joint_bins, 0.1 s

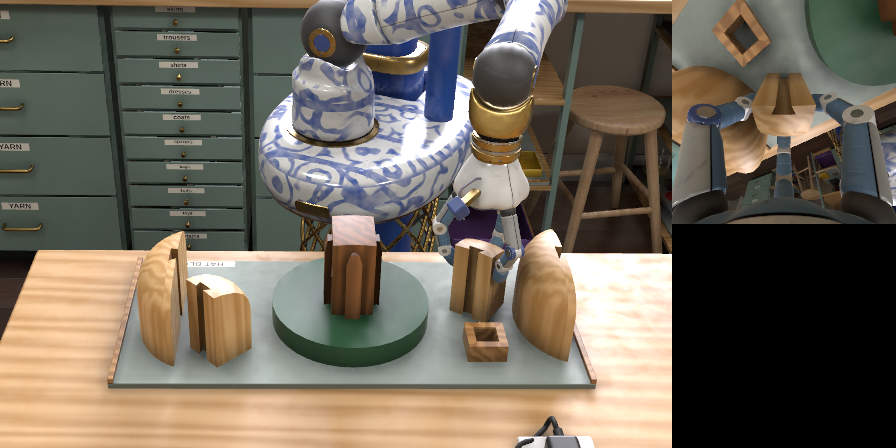R joints -89 65 -84 87 65 86 135, 422 364 85, 1 1 -100, -66 -75 -1, 52, tips 0 -36 146, 30 19 146, -27 15 146. Torso joints 521. Camera 1491 591 794, -79 -32 -53, -39 92 3

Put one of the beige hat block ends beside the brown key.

128 125 126 125 125 131 130 67 128 128 128 128 128 128 128 128 128 128
